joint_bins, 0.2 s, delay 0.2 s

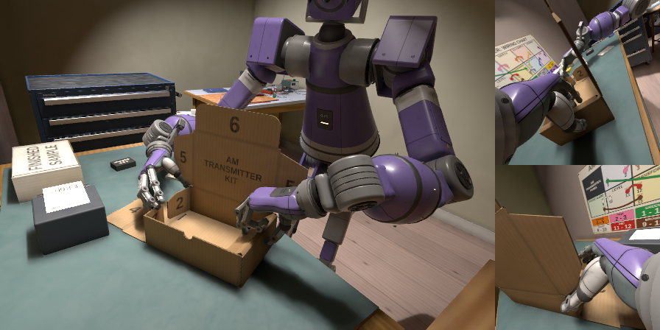R joints 42 33 -12 94 88 -48 3, 545 -127 80, 1 84 -55, 97 12 21, 96, tips 15 -9 123, 21 102 125, 3 102 126, -11 105 121. L joints 63 31 -29 89 86 -74 -54, 525 87 68, 6 -27 -96, -18 94 -28, 35, tips 14 -21 124, 24 -73 126, 6 -69 125, -10 -41 65. Torso joints 420. Base. Camera 917 334 419, -74 -53 -41, -60 80 5

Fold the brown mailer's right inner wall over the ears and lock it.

126 128 129 130 128 129 127 255 128 128 128 128 128 128 128 128 128 127 127 129 128 128 128 128 128 128 128 52 128 128 128 128 128 128 128 127 129 128 128 128 128 128 128 128
